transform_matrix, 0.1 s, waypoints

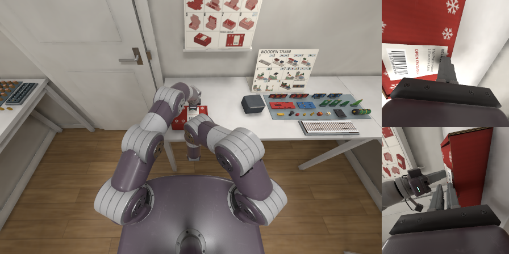R 505 -14 96, 99 1 -15, -15 -1 -99, 12. L 636 -12 88, 40 1 -92, 92 0 40, 0. Base. Head 0 57. Camera 12 0 813, 54 0 -84, 0 -100 0
right matrix: 0.007 -0.149 0.989 0.505 -1.000 -0.012 0.005 -0.014 0.011 -0.989 -0.149 0.096; gripper: 0.012
left matrix: 0.002 0.915 0.403 0.636 1.000 -0.004 0.005 -0.012 0.007 0.403 -0.915 0.088; gripper: 0.000
base: 0.000 0.000 0.000
head: -0.001 1.000

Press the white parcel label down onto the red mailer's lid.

right matrix: 0.008 -0.148 0.989 0.465 -1.000 -0.013 0.006 -0.014 0.012 -0.989 -0.148 0.091; gripper: 0.000
left matrix: 0.002 0.917 0.400 0.637 1.000 -0.004 0.004 -0.013 0.006 0.400 -0.917 0.084
head: 0.002 0.990
